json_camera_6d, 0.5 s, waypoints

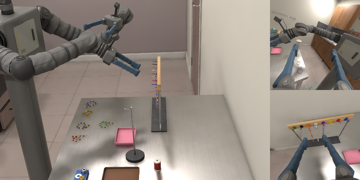R 5 -97 1650, 86 48 18, -6 44 -89, 55. L -196 -301 1807, -55 46 -69, -83 -35 43, 124. Camera 871, -6 -89 -44
{"right": {"position": [0.005, -0.097, 1.650], "rotation": [0.505, -0.760, -0.409, -0.057, 0.444, -0.894], "gripper": 0.055}, "left": {"position": [-0.196, -0.301, 1.807], "rotation": [0.045, -0.816, -0.576, -0.831, -0.350, 0.431], "gripper": 0.124}}

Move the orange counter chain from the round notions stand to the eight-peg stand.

{"right": {"position": [-0.033, -0.104, 1.627], "rotation": [0.511, -0.757, -0.406, -0.057, 0.441, -0.895], "gripper": 0.060}, "left": {"position": [-0.196, -0.301, 1.807], "rotation": [0.044, -0.816, -0.577, -0.831, -0.351, 0.432], "gripper": 0.124}}
